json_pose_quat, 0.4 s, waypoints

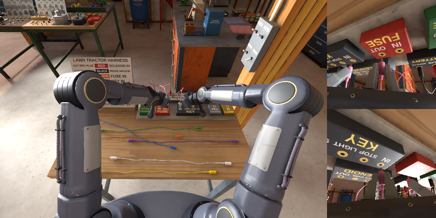R 633 -109 80, 50 39 -77, -61 80 1, 11. L 634 -9 82, 56 -32 -76, 51 86 1, 11. Base. Head 0 49. Camera 52 -1 692, 66 0 -75, 0 -100 0
{"right": {"position": [0.633, -0.109, 0.080], "rotation": [0.320, -0.299, 0.892, 0.111], "gripper": 0.011}, "left": {"position": [0.634, -0.009, 0.082], "rotation": [0.332, 0.247, 0.906, -0.085], "gripper": 0.011}, "base": [0.000, 0.000, 0.000], "head": [0.001, 0.851]}

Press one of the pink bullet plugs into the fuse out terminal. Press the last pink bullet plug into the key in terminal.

{"right": {"position": [0.634, -0.107, 0.076], "rotation": [0.324, -0.299, 0.891, 0.110], "gripper": 0.000}, "left": {"position": [0.634, -0.009, 0.078], "rotation": [0.332, 0.247, 0.906, -0.087], "gripper": 0.000}, "head": [-0.001, 0.851]}
